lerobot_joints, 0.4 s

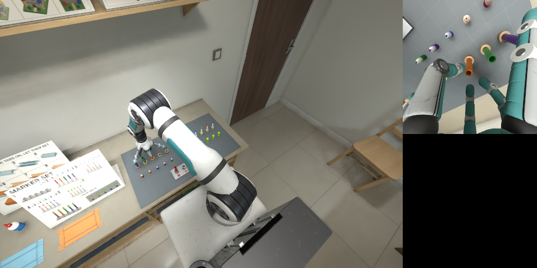R joints -16 59 85 0 35 15, 628 160 113, 0 0 -100, 100 1 0, 36, tips 0 -26 147, 111 -36 131, 15 21 146, -15 21 147, -109 -36 133. Torso joints 862. Base. Camera 6 148 1000, 50 -33 -80, -55 -84 0
{"j1.pos": -15.6, "j2.pos": 59.5, "j3.pos": 85.4, "j4.pos": 0.0, "j5.pos": 35.2, "j6.pos": 15.3, "grip.pos": 23, "thumb_x.pos": 0.0, "thumb_y.pos": -25.9, "thumb_z.pos": 146.6, "index_x.pos": 111.0, "index_y.pos": -36.3, "index_z.pos": 130.9, "middle_x.pos": 15.4, "middle_y.pos": 21.1, "middle_z.pos": 146.3, "ring_x.pos": -15.0, "ring_y.pos": 21.3, "ring_z.pos": 146.7, "little_x.pos": -108.9, "little_y.pos": -35.6, "little_z.pos": 132.7, "t1.pos": 861.8, "forward.pos": 0.0, "left.pos": 0.0, "turn_left.pos": 0.0}

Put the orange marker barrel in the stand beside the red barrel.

{"j1.pos": -15.5, "j2.pos": 62.8, "j3.pos": 83.7, "j4.pos": 0.0, "j5.pos": 33.6, "j6.pos": 15.2, "grip.pos": 11, "thumb_x.pos": 0.0, "thumb_y.pos": -15.0, "thumb_z.pos": 146.6, "index_x.pos": 112.2, "index_y.pos": -36.6, "index_z.pos": 129.7, "middle_x.pos": 9.1, "middle_y.pos": 12.8, "middle_z.pos": 146.3, "ring_x.pos": -8.7, "ring_y.pos": 11.8, "ring_z.pos": 146.8, "little_x.pos": -112.6, "little_y.pos": -36.6, "little_z.pos": 129.0, "t1.pos": 861.8, "forward.pos": -0.2, "left.pos": 0.2, "turn_left.pos": 0.0}
